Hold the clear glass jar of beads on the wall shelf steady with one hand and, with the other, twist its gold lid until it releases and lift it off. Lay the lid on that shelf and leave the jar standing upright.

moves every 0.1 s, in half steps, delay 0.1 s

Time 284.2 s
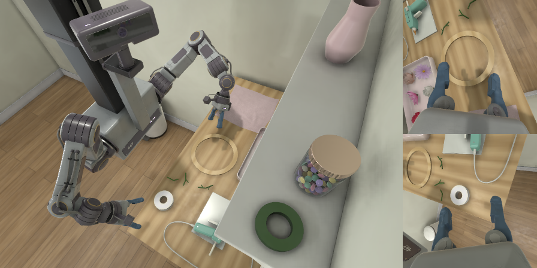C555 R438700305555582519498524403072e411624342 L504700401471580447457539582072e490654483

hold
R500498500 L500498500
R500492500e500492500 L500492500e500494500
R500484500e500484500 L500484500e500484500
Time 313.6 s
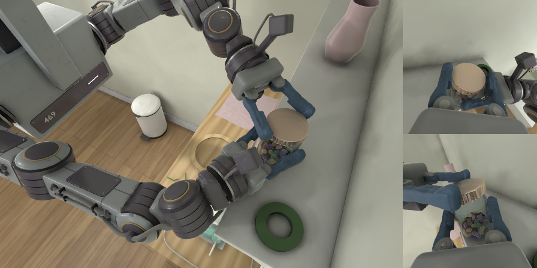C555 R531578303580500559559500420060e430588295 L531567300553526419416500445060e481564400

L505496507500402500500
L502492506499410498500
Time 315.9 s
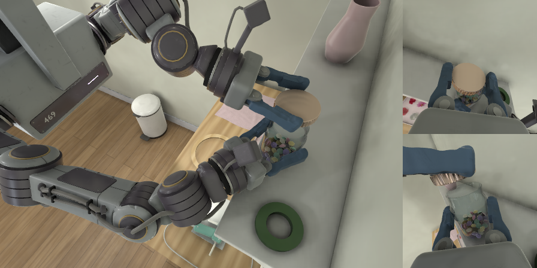C555 R533578303586500551551500414060e427583291 L535561306590525465464500407060e463560375

R513502473500548500500 L557522575501532502500
R516500475498548501500 L551538571501530502500
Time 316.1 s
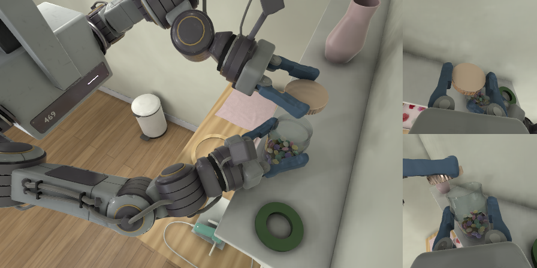C555 R534578301592499540540501408060e424577288 L540562312587526457456500410060e471559386

R519500476498548501500 L545554562500528500500
R521498477498548501500 L536572548500522500500
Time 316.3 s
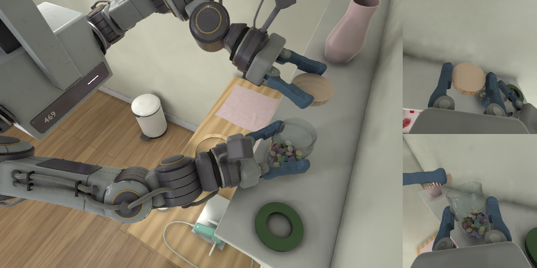C555 R535578299596500527527500404060e423572288 L544565317583526451449500414060e477560396

R525500475500548500500 L527584537500516500500
R528500472500548500500 L518588525498512501500
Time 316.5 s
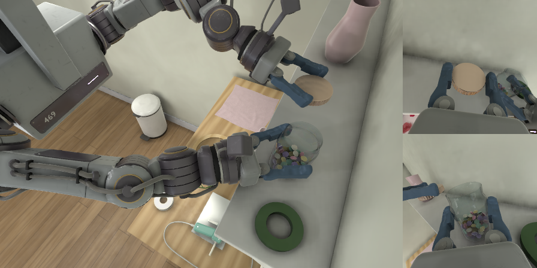C555 R537578297599500512512500401060e423568290 L547572322579526445443500418060e482565407

R531500469500546500500 L513584517
R530500471500542500500 L507570508
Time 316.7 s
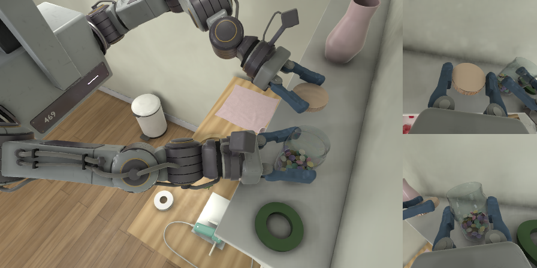C555 R540578294600500499499500400060e424568294 L548579323578526443441500419060e484568411

R526500477500534500500 L503554503500502500500
R518500485500524500500 L501538502
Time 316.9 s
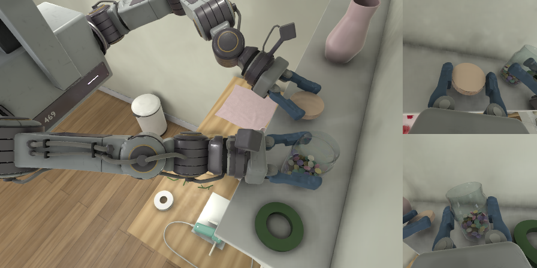C555 R542578292600500491491500400060e426569295 L549583324578526442440500420060e485570412

L500528500
L500518500
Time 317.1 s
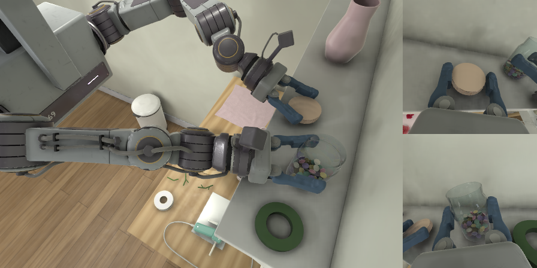C555 R543578291599500483483500401060e428571299 L549586324577526442440500420060e486572413

L500514500
hold
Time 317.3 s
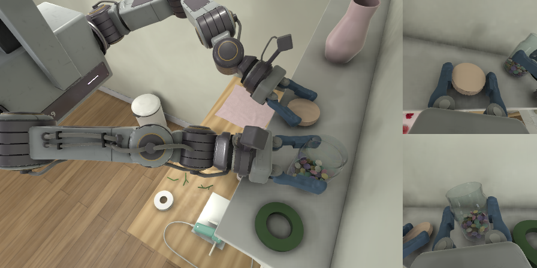C555 R543578291598500483483500402060e428571300 L549588324577526442440500420060e486572413

hold
hold
